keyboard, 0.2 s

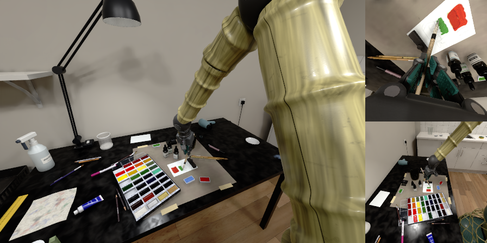R 31 472 628, 14 94 31, -91 0 42, 10. Base. Camera 561, 0 42 91, 100 0 0

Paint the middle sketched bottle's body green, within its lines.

> d5 w4 x10
